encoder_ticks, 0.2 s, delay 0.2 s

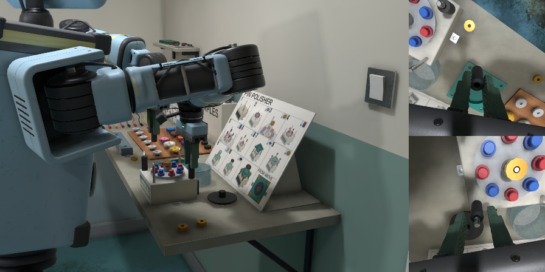R joints 109 16 -109 99 -84 73 -89, 415 -28 114, 0 0 -100, 18 98 0, 31. L joints 118 40 -113 112 99 -75 71, 416 182 162, 0 0 -100, -7 100 0, 17. Torso joints 508. Base. Camera -271 -1024 529, 57 78 -27, 81 -59 1
3285,2227,811,3174,1093,2874,1036,31,3395,2507,765,3321,3178,1195,2860,17,508,0,0,2048

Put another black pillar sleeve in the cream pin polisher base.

3357,2310,852,3221,1158,2936,991,31,3398,2350,797,3189,3236,1185,2933,14,508,0,0,2048
